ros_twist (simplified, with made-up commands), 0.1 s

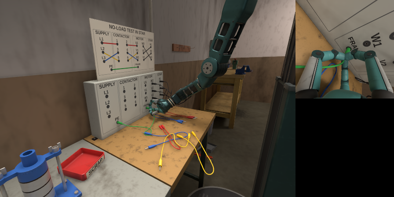R 553 -73 52, 94 -1 -34, 16 -87 47, 0, tips 0 -7 135, 5 3 135, -6 3 135. Base. Camera 45 667 381, 55 -79 -27, -82 -57 -4

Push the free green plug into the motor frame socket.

twist: {linear: {x: -0.038, y: 0.002, z: 0.000}, angular: {x: 0.00, y: 0.00, z: 0.00}}
gripper: {position: 0.016}
thumb: {thumb_x: 0.000, thumb_y: 0.000, thumb_z: 0.000}
index: {index_x: 0.000, index_y: 0.000, index_z: 0.000}
middle: {middle_x: 0.000, middle_y: 0.000, middle_z: 0.000}
cmd_vel: {linear: {x: 0.000, y: 0.000}, angular: {z: 0.00}}
